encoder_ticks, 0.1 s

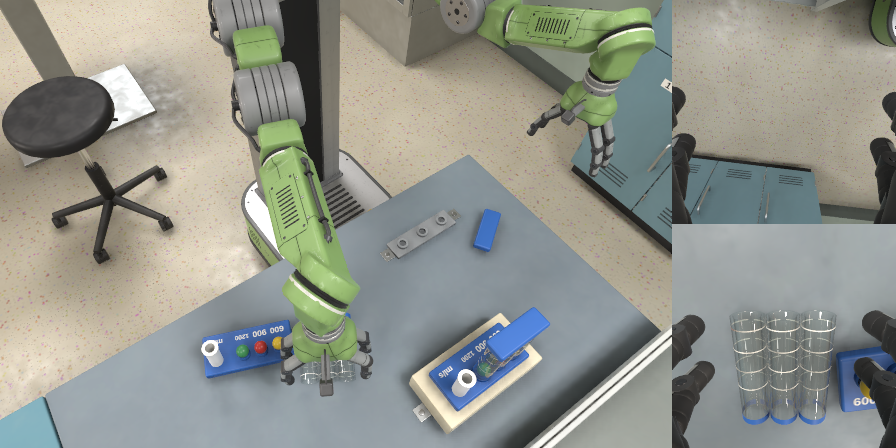R joints 21 40 32 19 33 -106 134, 639 -413 59, 4 -2 -100, -53 -85 -1, 105, tips 19 -61 147, 18 61 147, -18 60 147, -18 -61 147. L joints 6 9 49 54 126 143 123, 574 239 97, 3 -2 -100, -100 -7 -3, 126, tips 18 74 147, 18 -74 147, -18 -74 147, -18 74 147. Torso joints 707. Camera 863 -557 867, -45 33 -83, 59 81 0
2288,2501,2413,2260,2429,842,3578,105,19,-61,147,18,61,147,-18,60,147,-18,-61,147,2113,2153,2601,2664,3478,3672,3443,126,18,74,147,18,-74,147,-18,-74,147,-18,74,147,707

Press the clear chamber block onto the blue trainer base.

2286,2513,2396,2254,2420,854,3584,106,19,-61,147,18,61,147,-18,61,147,-18,-61,146,2113,2152,2603,2664,3477,3673,3443,126,18,74,147,18,-74,147,-18,-74,147,-18,74,147,707
